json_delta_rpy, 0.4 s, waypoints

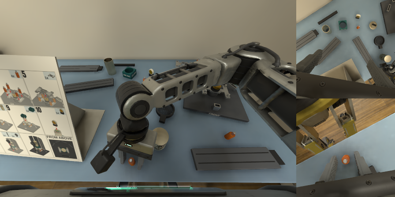R 162 48 25, -36 10 -93, 27 96 0, 41. L 464 197 361, 18 -18 -97, -71 -70 0, 110. Base. Head 0 50. Camera 117 0 365, 64 0 -77, 0 -100 0

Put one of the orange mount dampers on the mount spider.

{"right": {"position": {"x": -0.1, "y": 0.2, "z": -0.2}, "rotation": {"roll": 0.0, "pitch": 0.0, "yaw": 0.4}, "grip": 0.11}, "left": {"position": {"x": 0.4, "y": -0.3, "z": -0.2}}, "base": {"forward": -0.6, "left": -0.1, "turn_left": 0.0}}
